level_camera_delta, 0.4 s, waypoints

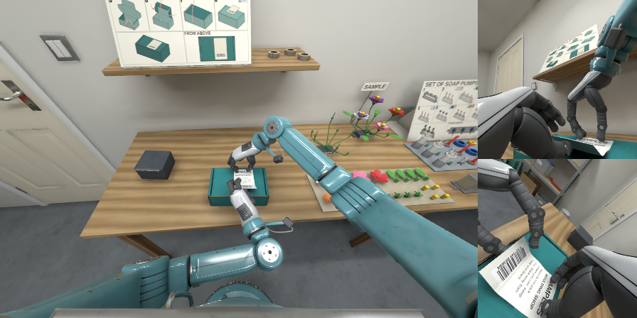R 13 492 391, 0 100 2, -100 0 3, 29, tips 15 24 124, 21 67 125, 4 69 124. L 9 470 302, -4 46 88, 65 68 -33, 24, tips 13 -25 123, 22 -64 125, 4 -65 125. Base. Head 0 48. Camera 586, 0 74 67, 100 0 0

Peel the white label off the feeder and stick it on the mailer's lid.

R503513500499500499493t501505499i499499501m500499501 L502501493500500500506t506506502i500500500m500500499 B500500500 E500499
